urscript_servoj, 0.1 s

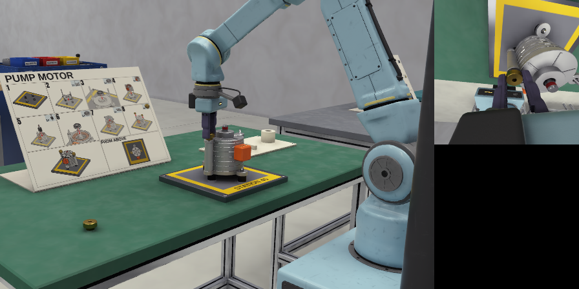R joints 5 22 15 107 -23 61 -23, 517 56 137, 0 0 -100, 35 -94 0, 24. Torso joints 483. Camera -304 899 382, 66 -71 -23, -73 -69 2
servoj([0.0812, 0.3781, 0.2612, 1.8682, -0.4043, 1.0681, -0.4066])
rq_move(170)
set_torso([0.483])

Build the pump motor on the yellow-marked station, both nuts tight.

servoj([-0.0032, 0.3834, 0.1543, 1.8495, -0.3558, 1.0708, 0.0086])
rq_move(199)
